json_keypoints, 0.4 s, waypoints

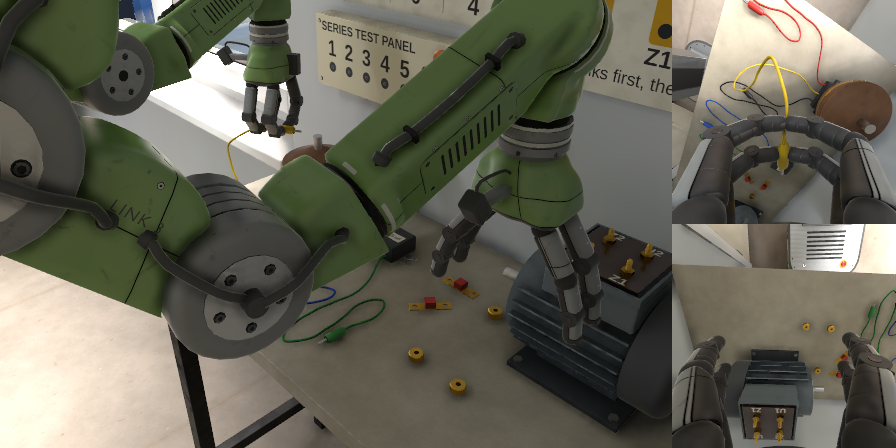R 375 -263 207, 0 0 -100, 0 100 0, 126, tips 18 -74 147, 18 74 147, -18 74 147, -18 -74 147. L 503 258 181, -6 -2 -100, 91 41 -6, 0, tips 19 6 130, 18 -5 130, -18 -11 129, -18 11 129. Base. Camera -78 -494 577, 59 62 -52, 71 -70 -3
{"right": {"points": [375.5, -263.4, 327.2, 375.3, -336.4, 207.2, 375.3, -190.3, 207.2], "thumb": [18.4, -73.8, 146.7], "index": [18.4, 73.7, 146.7], "middle": [-18.4, 73.7, 146.7], "ring": [-18.4, -73.7, 146.7]}, "left": {"points": [509.9, 260.3, 301.0, 512.3, 262.3, 180.7, 494.1, 254.1, 181.8], "thumb": [18.5, 6.5, 129.8], "index": [18.4, -4.7, 129.9], "middle": [-18.4, -11.3, 128.8], "ring": [-18.4, 11.2, 128.9]}, "base": [0.0, 0.0, 0.000]}

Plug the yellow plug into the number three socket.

{"right": {"points": [375.6, -263.4, 327.1, 375.5, -336.4, 207.1, 375.5, -190.3, 207.1]}, "left": {"points": [554.7, 245.6, 339.1, 554.5, 245.6, 218.7, 547.7, 226.8, 220.4], "thumb": [18.5, -6.1, 120.9], "index": [18.4, 14.0, 116.6], "middle": [-18.4, 6.6, 117.8], "ring": [-18.4, -6.8, 117.8]}, "base": [0.1, -0.1, 0.000]}
